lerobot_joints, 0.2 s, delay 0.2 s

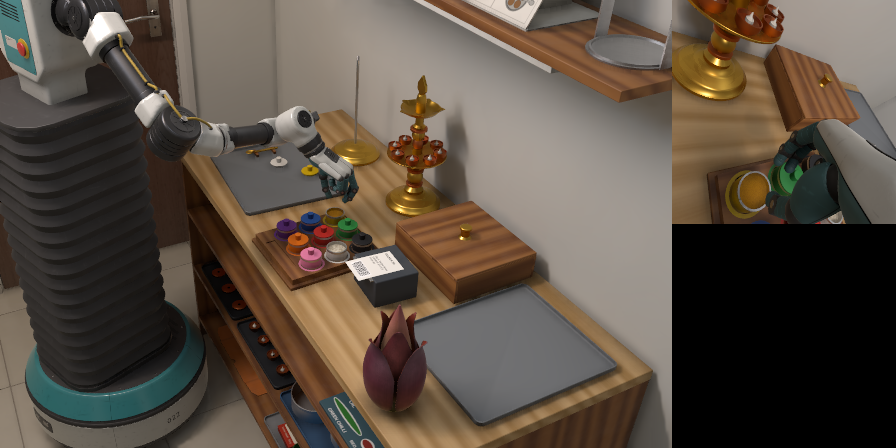R joints -13 55 88 18 -62 75, 355 -624 898, 0 0 -100, 47 -88 0, 29, tips 15 25 124, 24 69 125, 6 69 125, -10 40 65, -21 40 59. Torso joints 447. Base. Camera -891 -1726 1924, 62 55 -56, 67 -74 2
{"j1.pos": -13.1, "j2.pos": 55.2, "j3.pos": 88.5, "j4.pos": 18.2, "j5.pos": -61.5, "j6.pos": 74.8, "grip.pos": 30, "thumb_x.pos": 14.9, "thumb_y.pos": 24.8, "thumb_z.pos": 124.1, "index_x.pos": 23.9, "index_y.pos": 68.5, "index_z.pos": 125.4, "middle_x.pos": 5.9, "middle_y.pos": 68.5, "middle_z.pos": 124.9, "ring_x.pos": -9.8, "ring_y.pos": 39.5, "ring_z.pos": 64.6, "little_x.pos": -21.0, "little_y.pos": 39.5, "little_z.pos": 59.1, "t1.pos": 447.1, "forward.pos": 0.0, "left.pos": 0.0, "turn_left.pos": 0.0}

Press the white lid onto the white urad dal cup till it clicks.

{"j1.pos": -8.4, "j2.pos": 43.5, "j3.pos": 98.1, "j4.pos": 11.1, "j5.pos": -67.0, "j6.pos": 61.2, "grip.pos": 30, "thumb_x.pos": 14.9, "thumb_y.pos": 24.8, "thumb_z.pos": 124.1, "index_x.pos": 23.7, "index_y.pos": 69.3, "index_z.pos": 125.4, "middle_x.pos": 5.9, "middle_y.pos": 68.7, "middle_z.pos": 124.9, "ring_x.pos": -9.8, "ring_y.pos": 40.5, "ring_z.pos": 65.8, "little_x.pos": -20.7, "little_y.pos": 39.6, "little_z.pos": 59.3, "t1.pos": 447.1, "forward.pos": 0.1, "left.pos": 0.1, "turn_left.pos": 0.0}
